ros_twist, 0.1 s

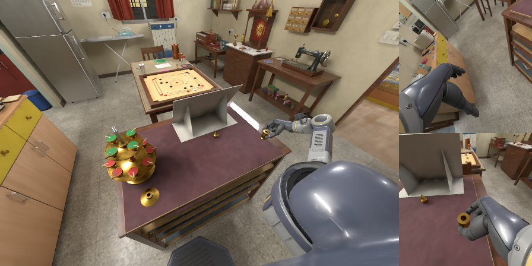R 418 -580 925, 21 58 -79, 94 -34 0, 15, tips 15 25 124, 15 66 125, 7 45 65, -10 42 57, -22 41 52. L 429 555 984, 0 0 -100, -100 -9 0, 96, tips 15 12 123, 21 -106 124, 4 -106 125, -13 -107 122, -28 -104 102. Base. Head -25 45. Camera 106 -35 1445, 64 -30 -71, -42 -91 0

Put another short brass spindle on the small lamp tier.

right_twist: {linear: {x: 0.041, y: 0.215, z: 0.091}, angular: {x: 0.02, y: -0.01, z: 0.09}}
right_gripper: {position: 0.000}
right_thumb: {thumb_x: 0.002, thumb_y: 0.016, thumb_z: -0.006}
right_index: {index_x: 0.004, index_y: -0.016, index_z: -0.006}
right_middle: {middle_x: 0.000, middle_y: 0.000, middle_z: 0.000}
right_ring: {ring_x: 0.000, ring_y: 0.000, ring_z: 0.000}
right_little: {little_x: 0.000, little_y: 0.000, little_z: 0.000}
left_twist: {linear: {x: -0.001, y: 0.003, z: -0.001}, angular: {x: 0.00, y: 0.00, z: 0.00}}
left_gripper: {position: 0.096}
left_thumb: {thumb_x: 0.000, thumb_y: 0.000, thumb_z: 0.000}
left_index: {index_x: 0.000, index_y: 0.000, index_z: 0.000}
left_middle: {middle_x: 0.000, middle_y: 0.000, middle_z: 0.000}
left_ring: {ring_x: 0.000, ring_y: 0.000, ring_z: 0.000}
left_little: {little_x: 0.000, little_y: 0.000, little_z: 0.000}
cmd_vel: {linear: {x: 0.000, y: 0.000}, angular: {z: 0.00}}
head: {pan: 0.00, tilt: 0.00}
